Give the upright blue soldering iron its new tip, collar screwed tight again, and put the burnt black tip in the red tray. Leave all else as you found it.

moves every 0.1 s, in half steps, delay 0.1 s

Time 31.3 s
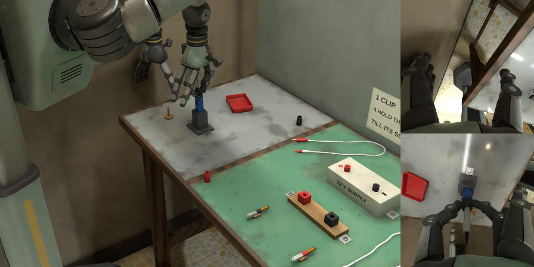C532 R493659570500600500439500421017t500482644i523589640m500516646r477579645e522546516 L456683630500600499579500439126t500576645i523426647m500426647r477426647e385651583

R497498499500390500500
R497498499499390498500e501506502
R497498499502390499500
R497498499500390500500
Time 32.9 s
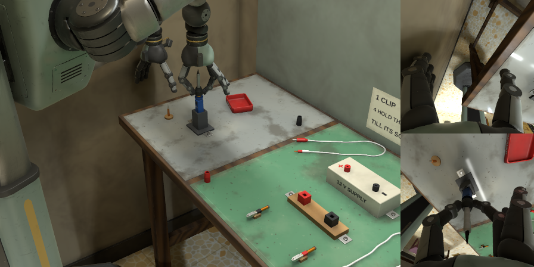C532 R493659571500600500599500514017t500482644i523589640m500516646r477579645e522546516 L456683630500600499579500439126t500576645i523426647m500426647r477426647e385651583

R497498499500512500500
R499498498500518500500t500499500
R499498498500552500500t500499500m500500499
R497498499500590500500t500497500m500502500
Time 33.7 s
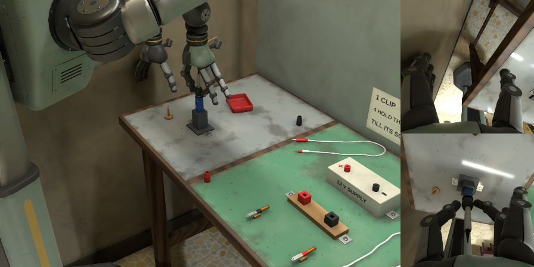C532 R493659571500600500561500421025t500478645i523589640m500520646r477579645e525552514 L456683630500600499579500439126t500576645i523426647m500426647r477426647e385651583

R499498498500610500500t500499500i500506495m500501500r500513493
R497498499500610500500i500505496r500513492
R497498499500610500500t500499501i500510492r500510493e502516504
R497498499500612500500i500511492
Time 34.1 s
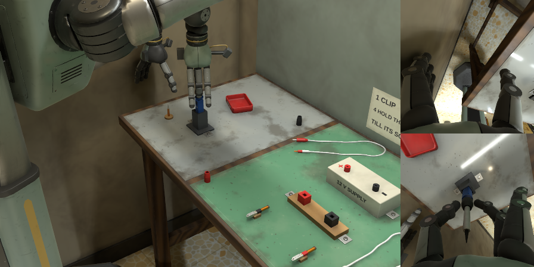C532 R493659571500600500484500401026t500477644i523592638m500521647r477591638e526556513 L456682630500600499579500439126t500576645i523426647m500426647r477426647e385651583

R498498501500612500500i500509493r500506496
R498498501500610500500i500506494r500506495e502516504
R499500498500610500500r500511491
R499498498500612500500r500506495e497496503
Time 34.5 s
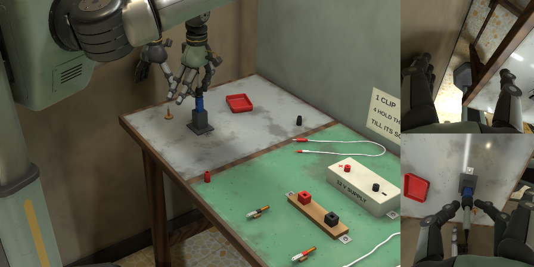C532 R493659571501600500422501438027t500477645i523601631m500521647r477596635e527558513 L456682630500600499579500439126t500576645i523426647m500426647r477426647e385651583

R497498499500610500500r500505495e497490503
R497498499500610500500i500502498r500502498
R497498499501612502500e499504503
R499498498501610502500i500505496e495492504
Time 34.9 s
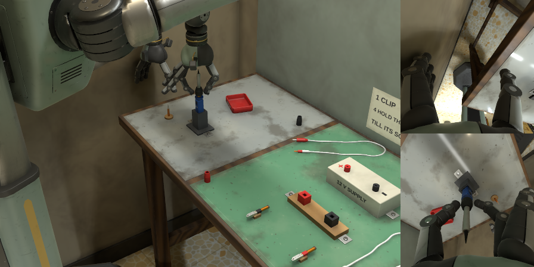C532 R493659571501600500401501516027t500477645i523598634m500521647r477602630e527559513 L455682630500600499579500439126t500576645i523426647m500426647r477426647e385651583

R497498499500610500500
R497498499500610500500e503512501
R497498499500612500500e499498503
R497500499500610500500e497492503
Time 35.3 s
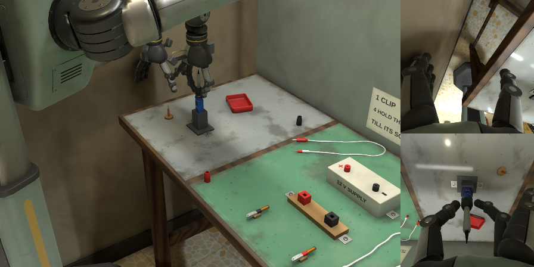C532 R493659571501600500455500589027t500477645i523601630m500521647r477603629e527558513 L456683630500600499579500439126t500576645i523426647m500426647r477426647e385651583

R497498499500612500500
R497498499501602502500
R499498498500564500500
R499498498500522500500
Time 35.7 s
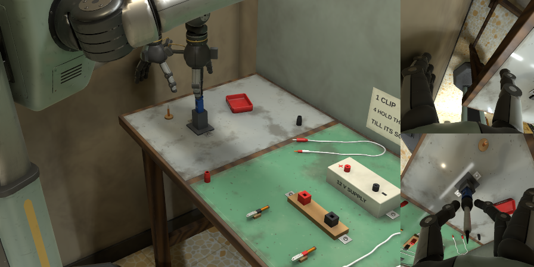C532 R493659571500600500522500598027t500477645i523602630m500521647r477603629e527560512 L456682630500600499579500439126t500576645i523426647m500426647r477426647e385651583

Re497494503
hold
hold
R497500499500494500500t500502500m500498500
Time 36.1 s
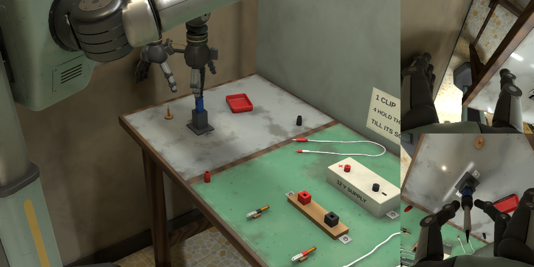C532 R493659571500600500523500597027t500477645i523602630m500521647r477603629e527559513 L456682630500600499579500439126t500576645i523426647m500426647r477426647e385651583

R497500499500488500500t500505500m500495500
hold
Rt500505500m500495500
R497498499500498500500t500502499m500497499
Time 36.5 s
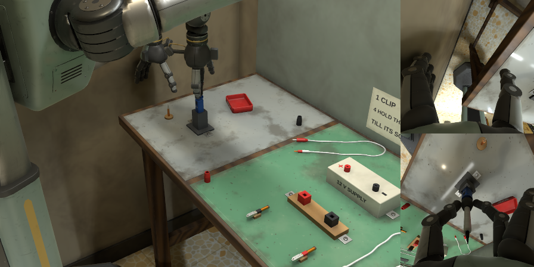C532 R493659571500600500518500598021t500480645i523602630m500518647r477603629e527559513 L456683630500600499579500439126t500576645i523426647m500426647r477426647e385651583

Rt500506498i500499501m500490496r500497503
R497498499500496500500t500511496i500496504m500482493r500494505
R497498499500486500500t500512495i500493506m500481492r500494505
R497498499500450500500t500513495i500492506m500481492r500494505
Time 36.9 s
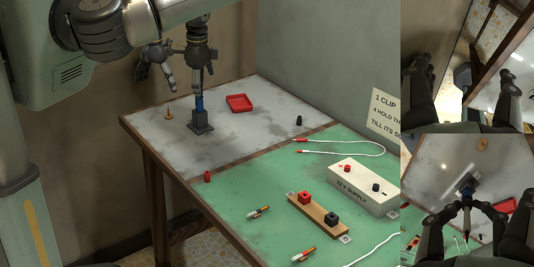C532 R493659571500600500513500599018t500481645i523598633m500516646r477598633e527559513 L456683630500600499579500439126t500576645i523426647m500426647r477426647e385651583

R497498499502412499500i500493505r500494505e495486504
R497498499502394499500i500494504r500494505
R497496499499390498500i500493504r500493505
R497498499499390498500i500493504e490482511
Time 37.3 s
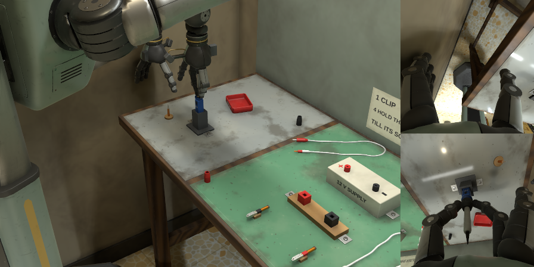C532 R493659571501600500443500582017t500481645i523590639m500516646r477592638e526556513 L456682630500600499579500439126t500576645i523426647m500426647r477426647e385651583

R498498501500390500500i500493504
R497498499500390500500i500493504r500498501
R497498499500390500500e491482508
R497498499500390500500i500495502r500498501
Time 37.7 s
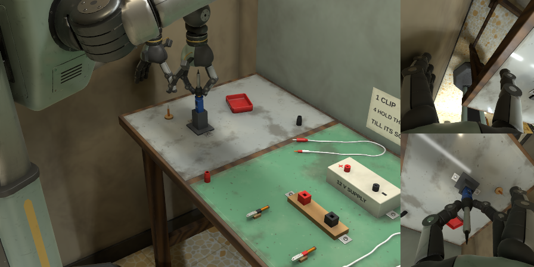C532 R493659571500600500401500513017t500481645i523582643m500516646r477588641e525552514 L456682630500600499579500439126t500576645i523426647m500426647r477426647e385651583

R497498499502390499500r500497502
R497498499502388499500e490482507
R497498499499388498500i500498501r500497502
R497498499499390498500r500499500
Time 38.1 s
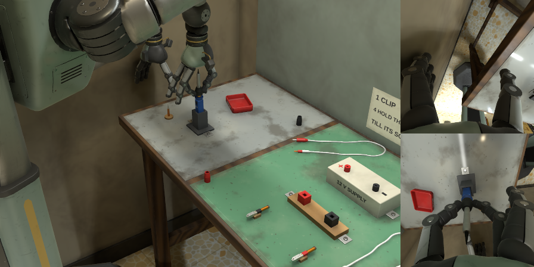C532 R493659570501600500424500435017t500481645i523579645m500516646r477585642e523548515 L456682630500600499579500439126t500576645i523426647m500426647r477426647e385651583

R497498499500390500500e490482507
R497498499500390500500e497496503
R498498501500390500500r500497501
R500498500500390500500e499500503
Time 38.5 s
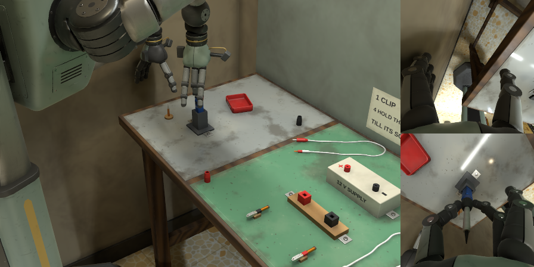C532 R493659571500600500497500400017t500481644i523577645m500516646r477584642e522546516 L456682630500600499579500439126t500576645i523426647m500426647r477426647e385651583

R497498499502388499500r500495502e503510501
R497498499502390499500r500495502
R497498499500390500500
R497498499500390500500e501504502
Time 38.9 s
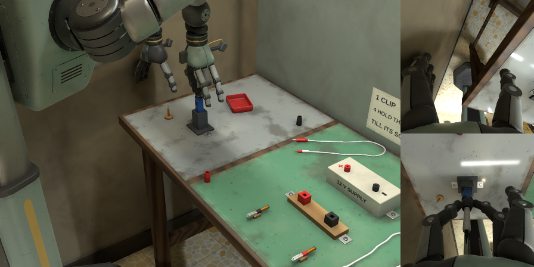C532 R493659570500600500564500423017t500481644i523577645m500516646r477579644e522546516 L456682630500600499579500439126t500576645i523426647m500426647r477426647e385651583

R497500499500388500500
R499500498500390500500
R497498499502398499500
R497498499502436499500
